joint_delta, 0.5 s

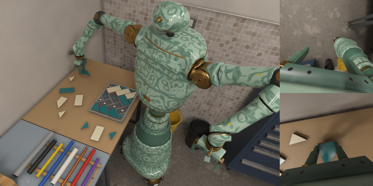R joints 15 92 -70 75 125 -41 42, 199 -665 833, 0 0 -100, -87 -50 0, 49. L joints 1 126 -46 138 93 -37 46, 212 441 997, 0 0 -100, -1 -100 0, 110. Torso joints 407. Base. Camera 771 495 1808, -54 -48 -69, -72 69 8

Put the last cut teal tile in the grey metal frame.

R486572533766210525508490 B500500500
